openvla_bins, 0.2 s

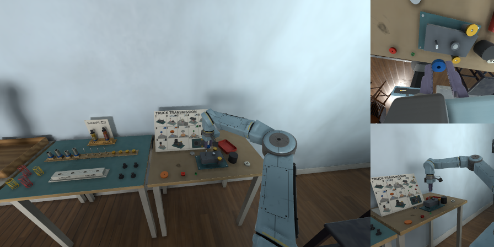R 129 135 808, 0 86 51, 87 -25 43, 25. Camera 1488, 0 -86 -51

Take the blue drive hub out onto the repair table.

133 144 126 127 182 160 0
